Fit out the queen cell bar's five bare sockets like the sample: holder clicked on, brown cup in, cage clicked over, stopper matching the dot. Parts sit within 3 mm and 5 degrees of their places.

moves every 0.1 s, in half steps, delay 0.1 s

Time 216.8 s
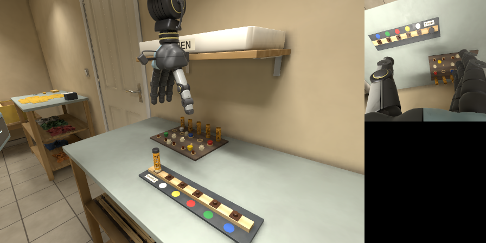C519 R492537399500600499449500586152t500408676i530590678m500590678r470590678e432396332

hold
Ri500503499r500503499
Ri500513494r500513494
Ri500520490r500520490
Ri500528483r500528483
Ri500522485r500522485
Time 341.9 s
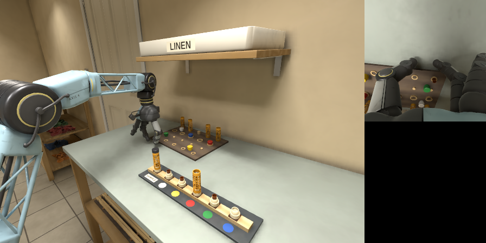C519 R460596465501600499428501570039t500468676i530621660m500530679r470625657e411528364

R530476564
R524486544
R515496523
R509502511
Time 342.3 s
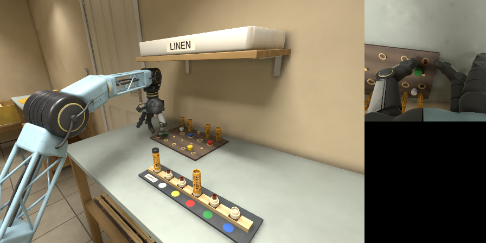C519 R465592477500600499428501570039t500468676i530621660m500530679r470625657e417536374

R504506502
hold
R499500498
hold
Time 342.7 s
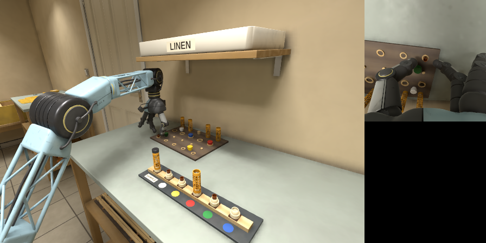C519 R466593478501600499428501570039t500468676i530621660m500530679r470625657e417536374

hold
hold
R500510500t500504500i500503497m500495500
R500518500t500505500m500494500
R500522500t500505500m500494500
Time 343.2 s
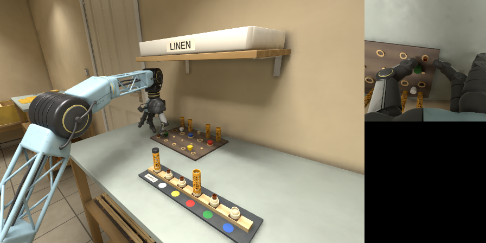C519 R466594478501600499428501570035t500469676i530621660m500528679r470625657e417536374

R500516500t500505500m500494500
R500510500t500505500m500494500
R500506500t500505500m500494500
Rt500505500m500494500
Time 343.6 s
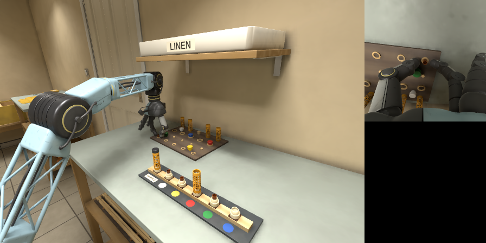C519 R466597478501600499428501570022t500475676i530620661m500520679r470625657e417536374

Rt500505500m500494500
Rt500505500m500494500
Rt500505500m500494499
Rt500505500m500493499
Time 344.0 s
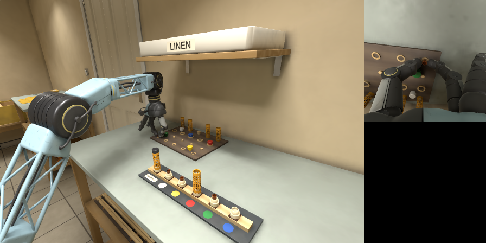C519 R466597478501600499428501570010t500480676i530620661m500514679r470625657e417535374

Rt500502499m500495498
Rt500504498i500501499m500491496r500497503
Rt500505497i500496503m500489495r500492507
Rt500507497i500493505r500491508
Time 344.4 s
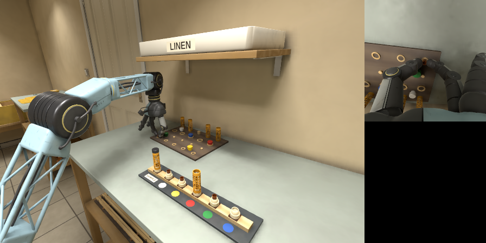C519 R466597478501600499428501570008t500481676i530619662m500512678r470623658e417535374

R501494497i500493505r500491507
R499480496i500496503r500491506
R503474479r500493505
R508482454i500501499r500492505
